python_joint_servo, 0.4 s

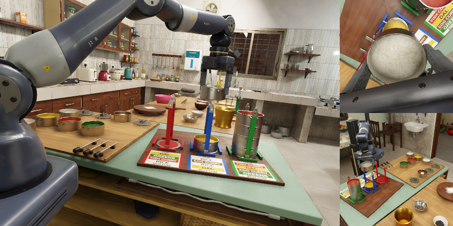R joints 48 56 30 0 95 -4, 481 -458 255, 0 0 -100, -69 -72 0, 95. Torso joints 497. Base. Camera -279 -328 316, 98 3 -22, 5 -99 9
arm.servo_j([0.829, 0.971, 0.520, 0.003, 1.651, -0.064])
arm.gripper.move(0.095)
torso.move(0.497)
base.move(0.000, 0.000, 0.000)

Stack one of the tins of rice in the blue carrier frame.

arm.servo_j([0.827, 0.976, 0.589, 0.003, 1.577, -0.061])
arm.gripper.move(0.084)
